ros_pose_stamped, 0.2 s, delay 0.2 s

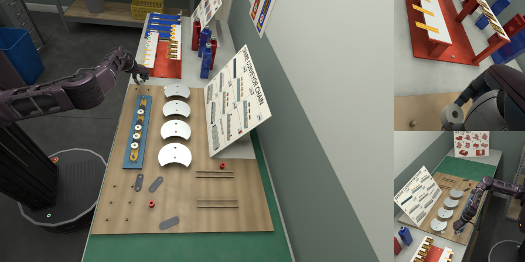R 552 91 889, 0 0 -100, 88 48 0, 13, tips 13 21 104, 12 55 105, 5 38 54, -8 35 49, -19 35 44. Base. Camera 500 -714 1527, 27 56 -78, 95 -31 11
pose: {position: {x: 0.5524, y: 0.0906, z: 0.8887}, orientation: {x: 0.508, y: 0.861, z: -0.001, w: 0.001}}
gripper: {position: 0.0131}
thumb: {thumb_x: 0.0127, thumb_y: 0.0208, thumb_z: 0.1044}
index: {index_x: 0.0125, index_y: 0.0553, index_z: 0.1053}
middle: {middle_x: 0.0055, middle_y: 0.0376, middle_z: 0.0541}
ring: {ring_x: -0.0081, ring_y: 0.0350, ring_z: 0.0487}
little: {little_x: -0.0186, little_y: 0.0350, little_z: 0.0437}
base: {forward: 0.0000, left: 0.0000, turn_left: 0.000}

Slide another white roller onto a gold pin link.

pose: {position: {x: 0.5406, y: 0.0333, z: 0.9249}, orientation: {x: 0.508, y: 0.861, z: -0.001, w: 0.001}}
gripper: {position: 0.0000}
thumb: {thumb_x: 0.0129, thumb_y: 0.0290, thumb_z: 0.1025}
index: {index_x: 0.0138, index_y: 0.0474, index_z: 0.1032}
middle: {middle_x: 0.0055, middle_y: 0.0378, middle_z: 0.0542}
ring: {ring_x: -0.0082, ring_y: 0.0343, ring_z: 0.0495}
little: {little_x: -0.0184, little_y: 0.0350, little_z: 0.0436}
base: {forward: 0.0001, left: -0.0001, turn_left: 0.000}
